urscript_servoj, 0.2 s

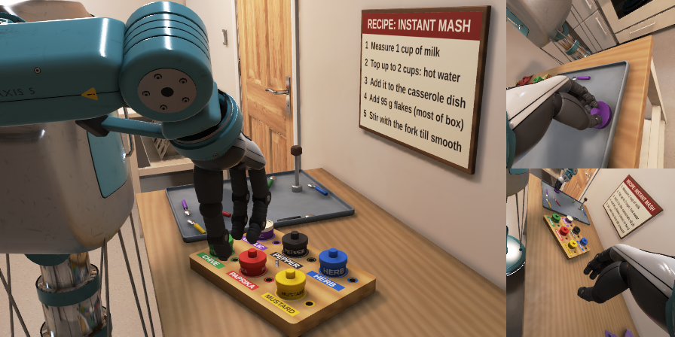R joints 84 93 -78 98 122 -72 -60, 375 -451 302, 0 0 -100, 50 87 0, 28, tips 15 26 125, 24 68 125, 6 69 125. L joints 63 73 -106 62 135 -73 -146, 272 513 31, 0 0 -100, 42 91 0, 14, tips 15 -33 125, 24 -62 125, 6 -62 126. Torso joints 384. Base. Camera 394 -923 530, 1 95 -31, 100 -2 -5
servoj([1.4675, 1.6296, -1.3631, 1.7091, 2.1366, -1.2510, -1.0513]) # right
rq_move(181) # right
set_thumb([0.015, 0.026, 0.125]) # right
set_index([0.024, 0.068, 0.125]) # right
set_middle([0.006, 0.069, 0.125]) # right
servoj([1.0995, 1.2655, -1.8582, 1.0807, 2.3533, -1.2818, -2.5416]) # left
rq_move(218) # left
set_thumb([0.015, -0.033, 0.125]) # left
set_index([0.024, -0.062, 0.125]) # left
set_middle([0.006, -0.062, 0.126]) # left
set_torso([0.384])
set_base([0.000, 0.000, 0.0000])

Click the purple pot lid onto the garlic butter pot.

rq_move(182) # right
set_thumb([0.015, 0.025, 0.125]) # right
servoj([1.0966, 1.2626, -1.8583, 1.0751, 2.3567, -1.2831, -2.5459]) # left
rq_move(255) # left
set_thumb([0.017, -0.047, 0.120]) # left
set_index([0.023, -0.052, 0.123]) # left
set_middle([0.006, -0.054, 0.123]) # left
